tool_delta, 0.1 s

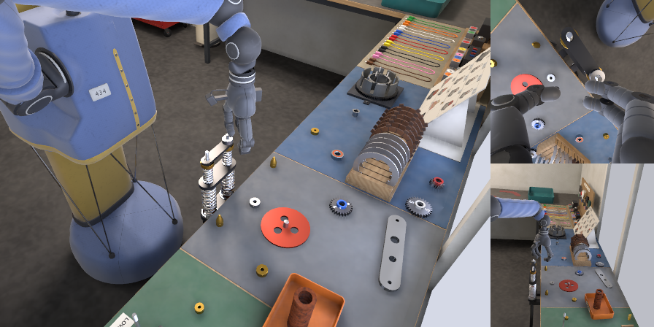R 5 606 740, -1 100 0, -25 -1 97, 38, tips 0 -31 158, 15 30 161, -15 30 160. Base. Camera 782, 2 68 73, 100 -3 0

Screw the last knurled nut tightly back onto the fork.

R491480514501500454499t500500500i500500500m500500500 B500500500
